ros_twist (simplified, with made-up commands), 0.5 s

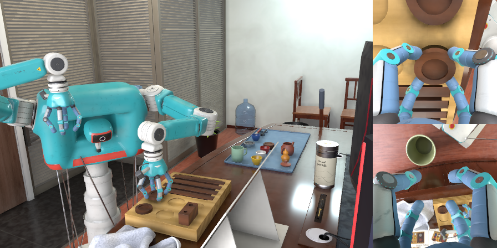R 310 -137 280, -1 0 -100, 24 97 0, 51, tips 0 -32 123, 32 0 123, 0 32 123, -32 0 123. L 482 108 57, 0 1 -100, -9 -100 -1, 48, tips 0 31 122, 31 0 123, 0 -31 122, -31 0 123. Base. Camera 1416 -214 564, -87 41 -26, 44 90 -3

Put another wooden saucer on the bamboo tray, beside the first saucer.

right_twist: {linear: {x: 0.000, y: 0.000, z: 0.000}, angular: {x: 0.00, y: 0.00, z: 0.00}}
right_gripper: {position: 0.051}
right_thumb: {thumb_x: 0.000, thumb_y: 0.000, thumb_z: 0.000}
right_index: {index_x: 0.000, index_y: 0.000, index_z: 0.000}
right_middle: {middle_x: 0.000, middle_y: 0.000, middle_z: 0.000}
right_ring: {ring_x: 0.000, ring_y: 0.000, ring_z: 0.000}
left_twist: {linear: {x: -0.001, y: 0.001, z: -0.010}, angular: {x: 0.00, y: 0.00, z: 0.00}}
left_gripper: {position: 0.054}
left_thumb: {thumb_x: 0.000, thumb_y: 0.032, thumb_z: 0.009}
left_index: {index_x: 0.043, index_y: -0.002, index_z: 0.013}
left_middle: {middle_x: 0.000, middle_y: -0.044, middle_z: 0.015}
left_ring: {ring_x: -0.043, ring_y: -0.002, ring_z: 0.013}
cmd_vel: {linear: {x: 0.000, y: 0.000}, angular: {z: 0.000}}
